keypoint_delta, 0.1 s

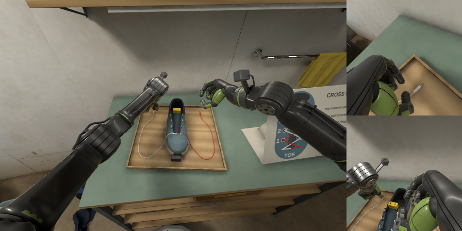R 94 326 402, -70 70 14, 3 -17 99, 7, tips 18 31 106, 18 63 108, 6 43 74, -10 40 66, -22 39 59. L -116 526 565, 19 97 17, 94 -12 -32, 7, tips 18 -31 106, 18 -63 107, 6 -44 74, -10 -40 66, -21 -39 60. Base. Camera 574, 0 71 70, 100 0 0

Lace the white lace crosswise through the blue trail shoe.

R500500500t500500500i500500500m500500500r500500499l500500500 L501522505496501502504500499t500500500i499500500m500500499r500500501l500500500 B500500500
